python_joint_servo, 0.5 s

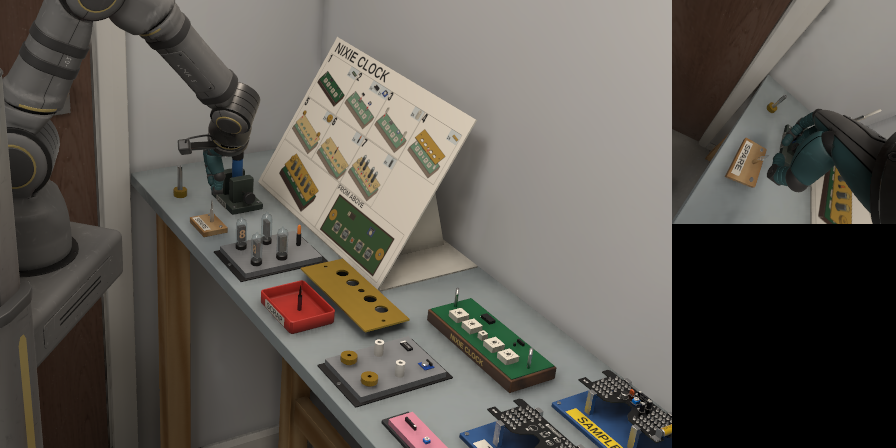R joints 69 17 23 125 48 42 -115, 364 -177 868, 0 0 -100, 87 50 0, 6, tips 15 26 90, 15 53 92, 6 37 62. Torso joints 510. Camera -1170 -741 1659, 87 20 -46, 25 -97 6
arm.servo_j([1.212, 0.292, 0.400, 2.186, 0.842, 0.726, -2.015])
arm.gripper.move(0.006)
arm.move_thumb(0.015, 0.026, 0.090)
arm.move_index(0.015, 0.053, 0.092)
arm.move_middle(0.006, 0.037, 0.062)
torso.move(0.510)

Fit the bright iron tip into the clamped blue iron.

arm.servo_j([1.216, 0.380, 0.405, 2.191, 0.875, 0.654, -2.095])
arm.move_index(0.015, 0.053, 0.091)
arm.move_middle(0.005, 0.037, 0.062)
